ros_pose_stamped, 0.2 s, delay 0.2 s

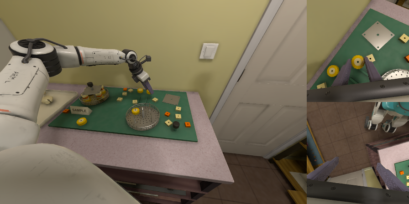R 399 -300 262, 0 0 -100, 0 100 0, 128. L 625 370 60, 41 -16 -90, -40 -92 -1, 43. Base. Head 32 39. Camera 143 45 431, 66 41 -63, 52 -85 0
right_pose: {position: {x: 0.3995, y: -0.2998, z: 0.2624}, orientation: {x: 0.000, y: -1.000, z: 0.001, w: 0.001}}
right_gripper: {position: 0.1280}
left_pose: {position: {x: 0.6250, y: 0.3702, z: 0.0601}, orientation: {x: 0.953, y: -0.200, z: 0.222, w: 0.039}}
left_gripper: {position: 0.0432}
base: {forward: 0.0000, left: 0.0000, turn_left: 0.000}
head: {pan: 0.550, tilt: 0.682}

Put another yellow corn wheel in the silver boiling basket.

right_pose: {position: {x: 0.3995, y: -0.2997, z: 0.2625}, orientation: {x: 0.001, y: -1.000, z: 0.001, w: 0.001}}
left_pose: {position: {x: 0.5457, y: 0.3186, z: 0.0993}, orientation: {x: 0.969, y: -0.105, z: 0.222, w: 0.021}}
left_gripper: {position: 0.0373}
